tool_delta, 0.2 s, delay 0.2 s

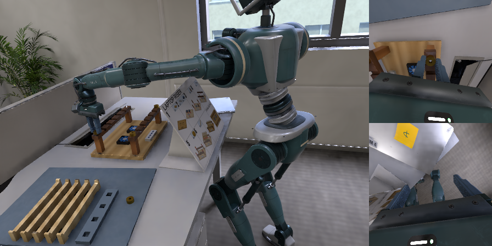R 213 396 1395, 0 100 0, 76 0 64, 110. L -423 477 1005, 0 100 0, -88 0 47, 24. Base. Camera 605, -4 43 90, 100 9 0

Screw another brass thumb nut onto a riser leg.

R500500500 L500500500500500611492 B500500500
